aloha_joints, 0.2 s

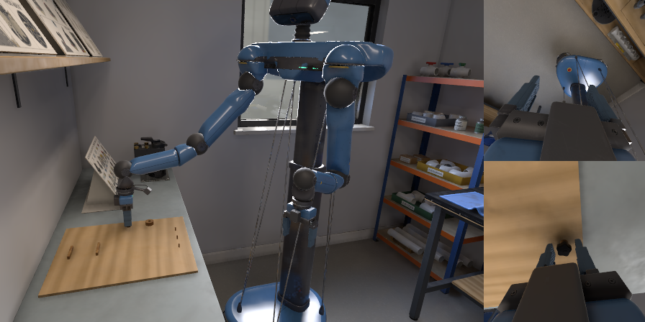R joints 17 39 44 0 -83 11, 623 -384 897, 0 0 -100, -48 -88 0, 41. L joints 5 -20 131 0 -111 -5, 300 234 954, 0 0 -100, 0 -100 0, 94. Torso joints 789. Base. Camera 1180 743 1541, -71 -64 -30, -68 73 4
[0.082, -0.353, 2.285, -0.001, -1.930, -0.079, 1.00, 0.300, 0.686, 0.764, -0.002, -1.451, 0.199, 0.44, 0.789, 0.000, 0.000, 0.000]

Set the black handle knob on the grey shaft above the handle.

[0.081, -0.352, 2.285, -0.001, -1.930, -0.079, 1.00, 0.300, 0.688, 0.760, -0.002, -1.451, 0.199, 0.02, 0.789, 0.000, 0.000, 0.000]
